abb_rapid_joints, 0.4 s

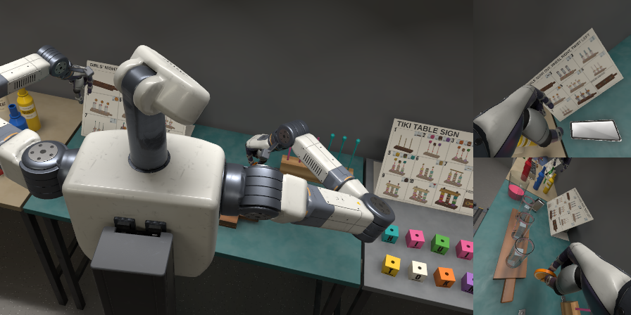R joints 25 59 -35 116 72 -61 -15, 466 -226 227, 0 0 -100, 59 81 0, 0, tips 15 37 124, 16 54 126, 7 44 64, -10 41 57, -22 41 51. L joints 89 65 -96 93 75 -48 25, 622 361 314, 0 0 -100, -99 17 0, 27, tips 15 -18 124, 15 -76 126, 7 -44 74, -10 -40 66, -21 -39 59. Torso joints 872. Base. Camera -561 -174 1281, 71 1 -71, 8 -99 7
T_ROB_R: MoveAbsJ [25.3,59.5,-35.1,116.3,72.1,-60.8,-15.4], vmax, fine, tool0;
T_ROB_R: g_MoveTo 0.0;
T_ROB_R: Set_thumb [15.0,37.1,123.9];
T_ROB_R: Set_index [16.4,53.8,125.7];
T_ROB_R: Set_middle [6.6,43.7,63.8];
T_ROB_R: Set_ring [-9.7,41.4,56.9];
T_ROB_R: Set_little [-21.6,41.3,51.4];
T_ROB_L: MoveAbsJ [89.0,65.1,-96.1,92.9,74.7,-48.3,24.7], vmax, fine, tool0;
T_ROB_L: g_MoveTo 27.2;
T_ROB_L: Set_thumb [15.1,-17.6,124.0];
T_ROB_L: Set_index [15.1,-75.8,125.5];
T_ROB_L: Set_middle [6.7,-43.9,74.1];
T_ROB_L: Set_ring [-9.9,-40.3,66.1];
T_ROB_L: Set_little [-21.5,-39.2,59.2];
Set_torso [872.0];
Set_base [0.0,0.0,0.0];

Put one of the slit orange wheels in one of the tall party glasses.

T_ROB_R: MoveAbsJ [29.4,45.1,-40.9,125.2,43.3,-74.5,20.8], vmax, fine, tool0;
T_ROB_R: Set_thumb [16.7,47.2,120.4];
T_ROB_R: Set_index [17.4,43.6,122.3];
T_ROB_R: Set_middle [6.6,44.5,62.7];
T_ROB_R: Set_ring [-10.2,43.7,55.5];
T_ROB_R: Set_little [-21.2,41.1,51.4];
T_ROB_L: g_MoveTo 26.9;
T_ROB_L: Set_thumb [15.2,-17.3,123.9];
T_ROB_L: Set_index [15.1,-76.4,125.6];
T_ROB_L: Set_middle [6.7,-43.8,73.4];
T_ROB_L: Set_ring [-9.9,-40.3,66.3];
T_ROB_L: Set_little [-21.3,-39.3,59.2];
